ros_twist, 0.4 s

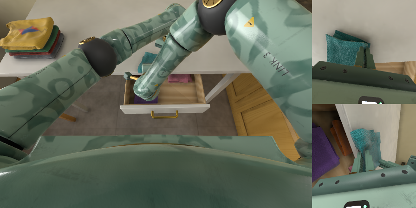R 515 31 807, 82 -1 -58, 58 2 81, 9. L 590 -47 823, 16 8 -98, -33 -94 -13, 4. Base. Head 0 69. Camera 145 0 1292, 36 0 -93, 0 -100 0

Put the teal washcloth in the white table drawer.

right_twist: {linear: {x: 0.001, y: 0.000, z: 0.001}, angular: {x: 0.00, y: 0.01, z: 0.00}}
right_gripper: {position: 0.030}
left_twist: {linear: {x: 0.000, y: 0.000, z: 0.000}, angular: {x: 0.00, y: 0.00, z: 0.00}}
left_gripper: {position: 0.000}
cmd_vel: {linear: {x: 0.000, y: 0.000}, angular: {z: 0.000}}
head: {pan: 0.00, tilt: 0.00}
